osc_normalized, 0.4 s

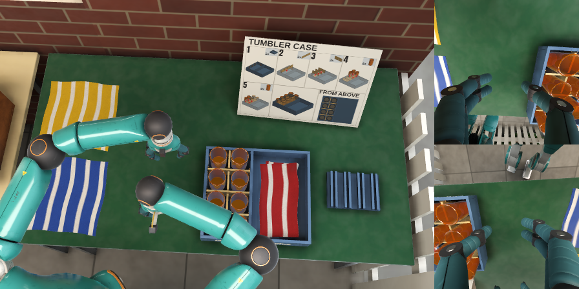R 401 -53 170, -1 -1 -100, -35 94 -1, 50, tips 0 -34 145, 12 33 147, -12 33 147. L 564 9 167, 0 0 -100, 36 -93 0, 50, tips 0 34 146, 12 -33 147, -12 -33 147. Base. Camera 234 -312 1461, 30 14 -94, 40 -91 -1

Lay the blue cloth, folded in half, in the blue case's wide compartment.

[0.000, 0.000, 0.000, 0.000, 0.000, 0.000, 0.21, 0.000, 0.000, 0.000, 0.000, 0.000, 0.000, 0.000, 0.000, 0.000, 0.000, 0.000, 0.000, 0.000, 0.000, 0.000, 0.21, 0.000, 0.000, 0.000, 0.000, 0.000, 0.000, 0.000, 0.000, 0.000, -0.177, 0.434, 0.001]
